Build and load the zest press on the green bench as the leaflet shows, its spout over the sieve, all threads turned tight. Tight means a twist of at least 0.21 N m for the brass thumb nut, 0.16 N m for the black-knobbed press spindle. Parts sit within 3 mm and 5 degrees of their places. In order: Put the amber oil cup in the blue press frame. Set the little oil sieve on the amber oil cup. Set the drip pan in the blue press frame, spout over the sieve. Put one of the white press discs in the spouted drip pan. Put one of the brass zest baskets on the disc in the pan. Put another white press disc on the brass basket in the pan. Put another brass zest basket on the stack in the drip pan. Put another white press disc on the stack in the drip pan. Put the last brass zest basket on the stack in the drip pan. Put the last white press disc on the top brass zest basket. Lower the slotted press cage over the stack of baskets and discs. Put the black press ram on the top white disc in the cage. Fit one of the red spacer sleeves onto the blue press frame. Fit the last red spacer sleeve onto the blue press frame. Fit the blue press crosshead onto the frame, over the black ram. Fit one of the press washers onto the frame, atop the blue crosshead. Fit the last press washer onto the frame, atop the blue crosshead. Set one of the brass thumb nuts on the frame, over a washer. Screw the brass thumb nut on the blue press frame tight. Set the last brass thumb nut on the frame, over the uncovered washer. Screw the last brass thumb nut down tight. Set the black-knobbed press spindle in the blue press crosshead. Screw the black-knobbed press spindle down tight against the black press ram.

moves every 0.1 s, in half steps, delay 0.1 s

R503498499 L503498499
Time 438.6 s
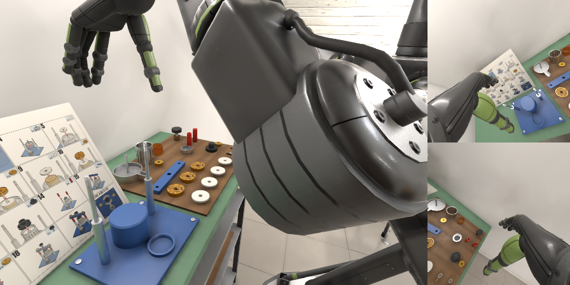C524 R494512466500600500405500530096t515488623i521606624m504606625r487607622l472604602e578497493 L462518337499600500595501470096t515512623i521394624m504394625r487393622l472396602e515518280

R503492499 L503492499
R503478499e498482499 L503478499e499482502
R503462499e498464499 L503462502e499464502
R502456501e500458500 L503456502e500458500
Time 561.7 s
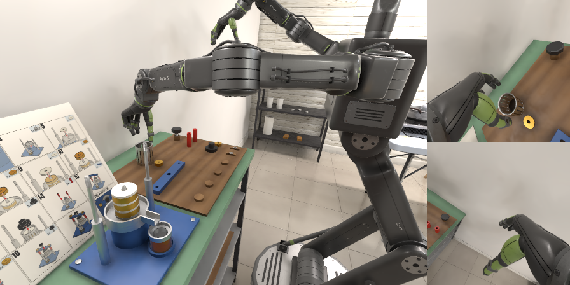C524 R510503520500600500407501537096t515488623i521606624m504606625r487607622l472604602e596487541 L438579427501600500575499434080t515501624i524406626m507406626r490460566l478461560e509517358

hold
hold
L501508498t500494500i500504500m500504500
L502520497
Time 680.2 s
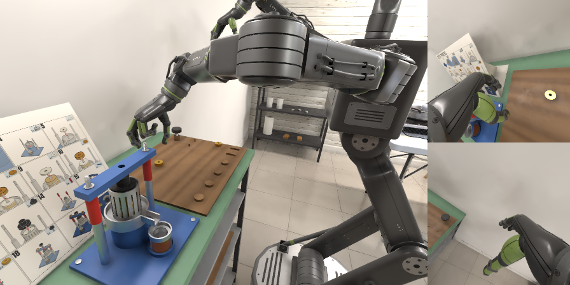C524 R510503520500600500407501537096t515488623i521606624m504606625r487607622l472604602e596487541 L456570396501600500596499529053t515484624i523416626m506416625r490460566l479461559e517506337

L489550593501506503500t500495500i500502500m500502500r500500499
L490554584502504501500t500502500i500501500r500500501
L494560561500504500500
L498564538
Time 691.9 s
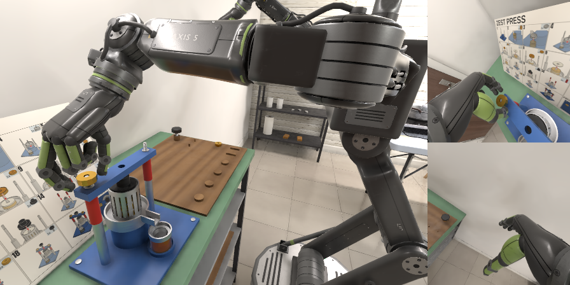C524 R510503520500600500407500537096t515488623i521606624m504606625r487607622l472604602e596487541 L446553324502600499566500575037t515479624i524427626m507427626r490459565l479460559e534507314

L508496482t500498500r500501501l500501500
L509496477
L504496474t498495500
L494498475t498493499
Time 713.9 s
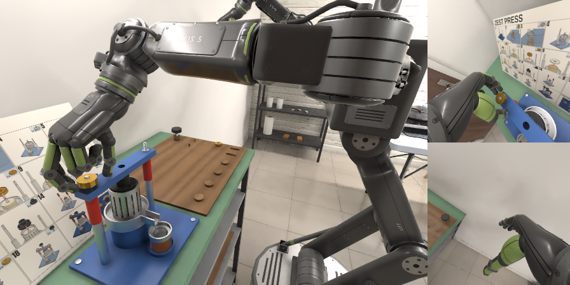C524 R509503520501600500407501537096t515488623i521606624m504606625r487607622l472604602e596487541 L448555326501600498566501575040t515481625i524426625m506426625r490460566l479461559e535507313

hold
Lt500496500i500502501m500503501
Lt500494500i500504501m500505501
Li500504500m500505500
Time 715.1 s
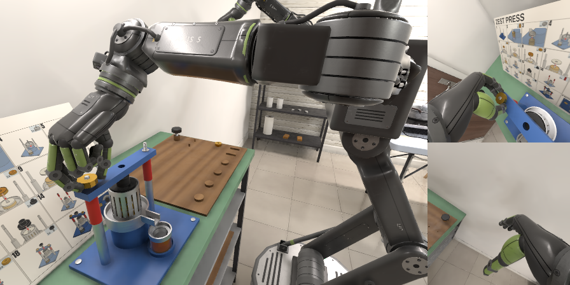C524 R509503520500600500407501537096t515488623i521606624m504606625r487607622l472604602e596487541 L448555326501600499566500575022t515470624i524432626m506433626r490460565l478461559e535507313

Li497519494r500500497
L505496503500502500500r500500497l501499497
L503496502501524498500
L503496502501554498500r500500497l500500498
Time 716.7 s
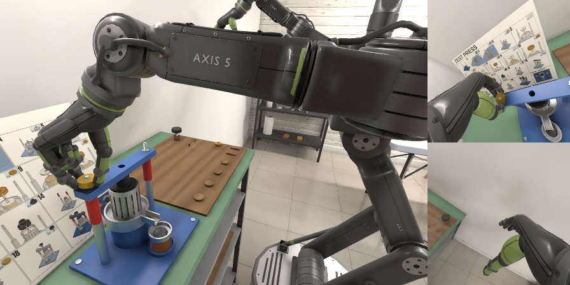C524 R510503520500600500407500537096t515488623i521606624m504606625r487607622l472604602e596487541 L448555325502600499599498488019t514469624i524434625m505435625r490458556l478458551e545512305

L501494505502542501500
hold
L503494506
hold
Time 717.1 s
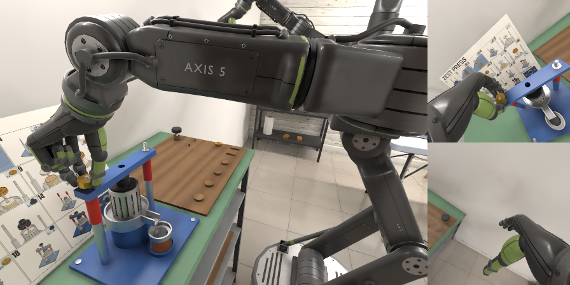C524 R509503520500600500407500536096t515488623i521606624m504606625r487607622l472604602e596487541 L448555325501600499593498464019t514469624i524434625m505436625r490458556l478458551e543511306

L503494506500506500500
L503494506500534500500
L501496505501564498500
L501496505501576498500
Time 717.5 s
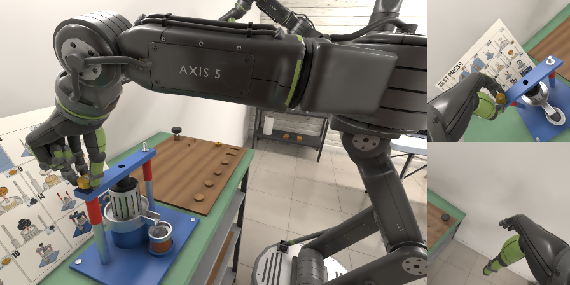C524 R510503520500600500407500537096t515488623i521606624m504606625r487607622l472604602e596487541 L447555325502600498582498442019t514469624i524434625m505436625r490458556l478458551e540511309

L501494505503574499500e434486561
L503494506503550499500
Lt504467485i497518494m501514494r500499500
hold
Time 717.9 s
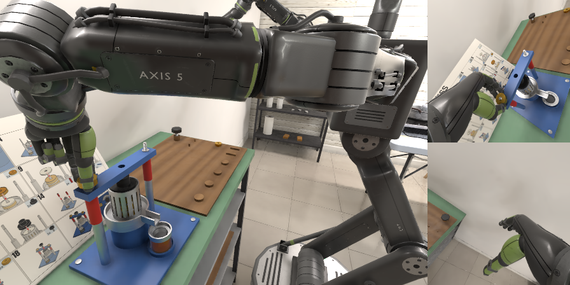C524 R509503520501600500407501537096t515488623i521606624m504606625r487607622l472604602e596487541 L447555324501600499556498417019t515470624i524434625m505436625r490458556l478458551e531509317

hold
Lt502473489i498515495m500511495
Lt501489497i499506499m500505499
Lt500501500i500499500m500499500
Lt500503500i500497500m500497500
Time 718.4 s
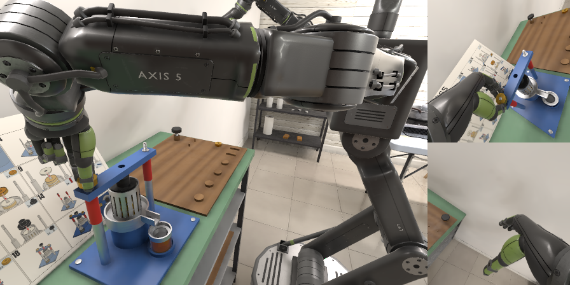C524 R510503520500600500407500537096t515488623i521606624m504606625r487607622l472604602e596487541 L447555325501600499556498417021t515471624i523434626m506436625r490457556l478458551e531509317

Lt500504500i500495500m500495500
Lt500509500i500491500m500489500r500500503l500501501
L503498502t501509500i500494500m500492500r500502506l501502505
Lt500506500r500501504l500501504
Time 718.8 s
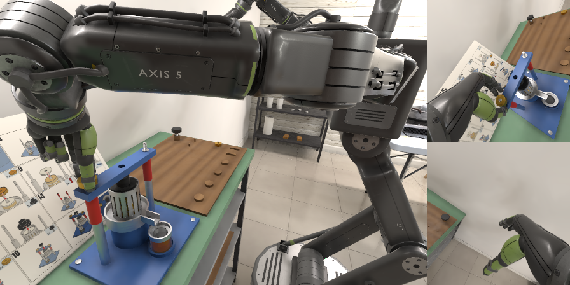C524 R510503520500600500407500537096t515488623i521606624m504606625r487607622l472604602e596487541 L447555325502600499556498417039t515480624i523426626m506426625r490458559l478460552e530509317

Lt500501500r500502505l500500504
Ll500501504
Lr500502503l501501504
L504496500499486502500t500499500r500500502
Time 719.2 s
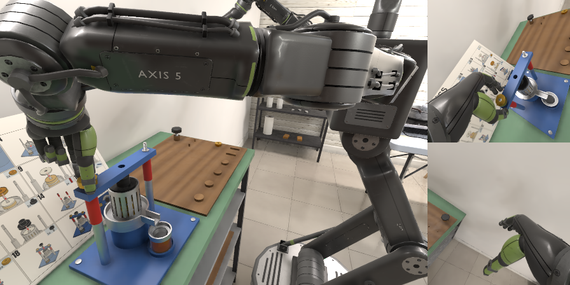C524 R510503520500600500407501537096t515488623i521606624m504606625r487607622l472604602e596487541 L447555325502600499556498417041t515482624i523425626m506425625r490460564l478461558e530509317

L504496500499468502500r500500502
L505496499498444499500
L505496499497426501500
L505496503498418503500
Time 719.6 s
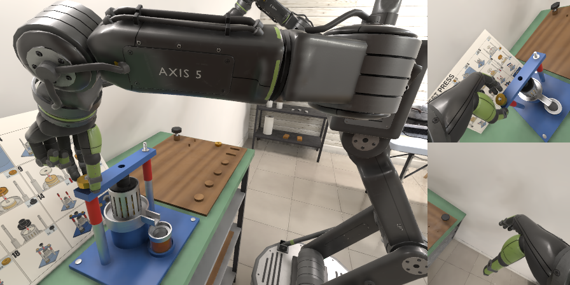C524 R510503520500600500407501536096t515488623i521606624m504606625r487607622l472604602e596487541 L448555325502600498583497444041t515481624i523425626m506425625r490460566l479461559e540510309

L504496505501418503500
L504496505499418502500
L502498504499416502500
L503498502499414502500
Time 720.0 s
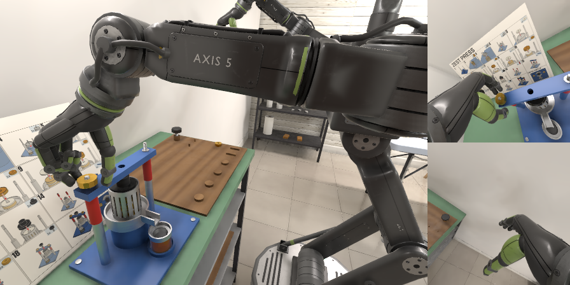C524 R510503520500600500407501537096t515488623i521606624m504606625r487607622l472604602e596487541 L448555325501600499600499503041t515481624i523425626m506425625r490460566l479461559e545511305

L503498502497412501500e477478519
L502496504497410501500
L501494503497410501500
L503498502497430501500
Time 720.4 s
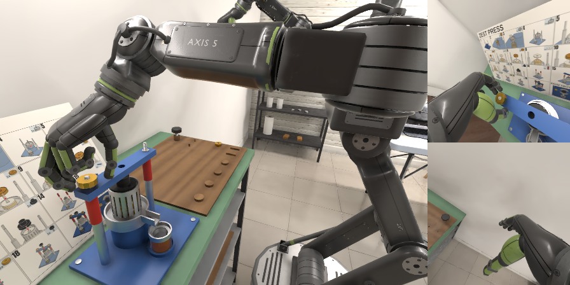C524 R510503520500600500407501537096t515488623i521606624m504606625r487607622l472604602e596487541 L448555326501600499582499557041t515481624i523425626m506425625r490460566l479461559e540508309

L503496502499464502500
L504496500500490500500
hold
hold
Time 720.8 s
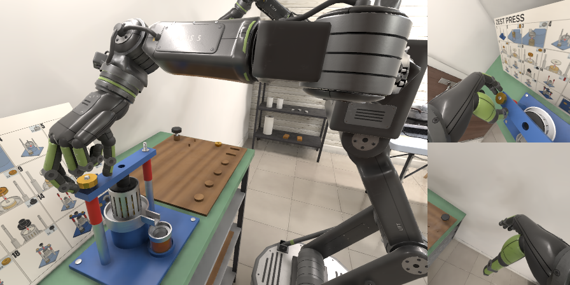C524 R510503520500600500407500537096t515488623i521606624m504606625r487607622l472604602e596487541 L448555326501600499566500575041t515481624i523425626m506425625r490460566l479461559e535506313

L502498501t500495500i500505500m501505500
hold
Lt500495500i500505500m500505500
Lt500495500i500505500m500505500
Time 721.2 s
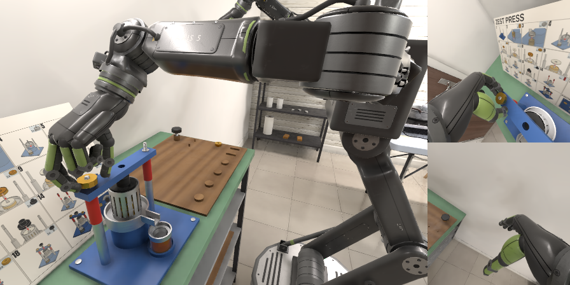C524 R509503520500600500407501537096t515488623i521606624m504606625r487607622l472604602e596487541 L448555326501600499566500575031t515476625i523430626m507430625r490460566l479461559e535506313

Lt500496500i500506500m500505500
Lt500496500i500501500m500499500
Lt500495500m500499500
Lt500495500
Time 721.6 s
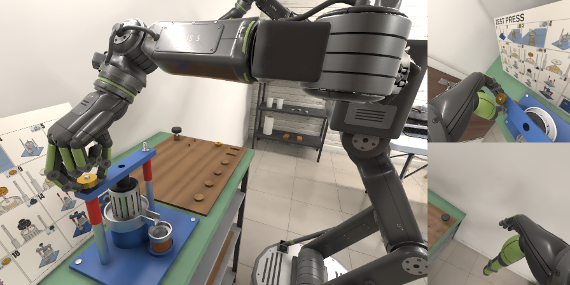C524 R509503520501600500407501537096t515488623i521606624m504606625r487607622l472604602e596487541 L448555326501600499566500575026t515472625i524432626m506431626r490460566l479461559e535506313

Lt500495500
Lt500495499i500506499m500504499
Lt501484494i499512497m499510496r500499498l500500498
Lt502474489i498517495m499515494r500500497l501500497
Lt503471487i498517494m499515494r500500497
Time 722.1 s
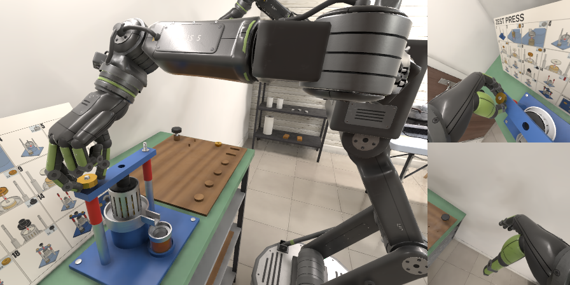C524 R510503520500600500407501537096t515488623i521606624m504606625r487607622l472604602e596487541 L448555326501600499566500575022t516469625i524432626m506431625r490460565l479461559e535506313

Lt503470487i498517494m500515494r500500497l501499497
L504496500500516500500t503470487m500516494r500500497
L504496500501546498500t503469486i497518494r500500497l500500498
L504496500501568498500t502468485r500500497l500500498
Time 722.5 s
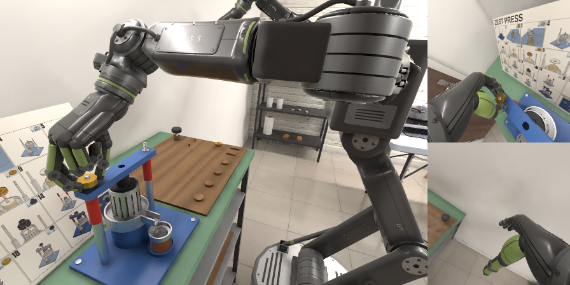C524 R509503520501600500407501537096t515488623i521606624m504606625r487607622l472604602e596487541 L448555326501600499569500572020t516468624i524434625m506433625r490460561l479460555e536506312

L503496499503574499500l500500498
L503494499502558501500r500499497l500499498
L503494502501528503500
hold
